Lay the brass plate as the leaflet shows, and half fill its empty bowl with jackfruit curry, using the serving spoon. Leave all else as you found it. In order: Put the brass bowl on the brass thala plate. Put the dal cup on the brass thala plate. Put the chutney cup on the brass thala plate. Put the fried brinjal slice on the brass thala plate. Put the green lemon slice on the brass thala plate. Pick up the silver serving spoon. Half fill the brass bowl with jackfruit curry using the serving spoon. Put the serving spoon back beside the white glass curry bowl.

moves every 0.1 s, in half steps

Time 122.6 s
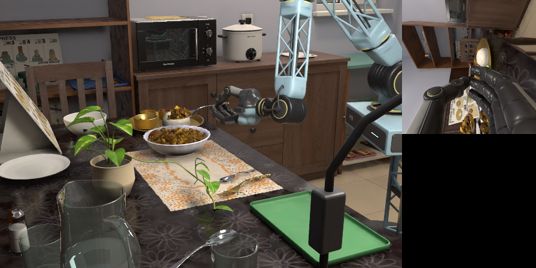C517 R511599636432511573504599490000t500490675i530510677m500509677r470508677e579483620

R525498469e501502487
R522498472
R494500509
R485502518
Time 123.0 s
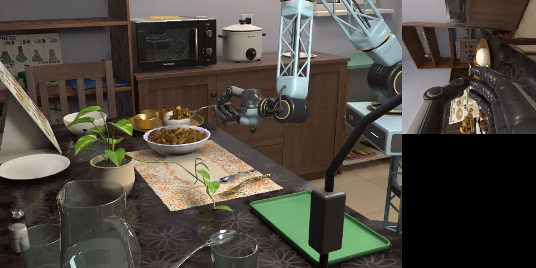C517 R513598634432511573504599489000t500490675i530510677m500509677r470508677e579483619

R493500507
hold
hold
hold
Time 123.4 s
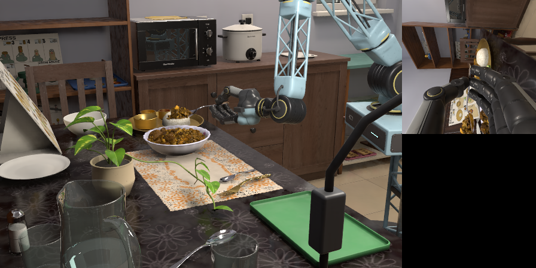C517 R512598635432511573504599489000t500490675i530510677m500509677r470508677e579483620

hold
R501490501503500497500
R501480501507500490500
R501464501514500483500
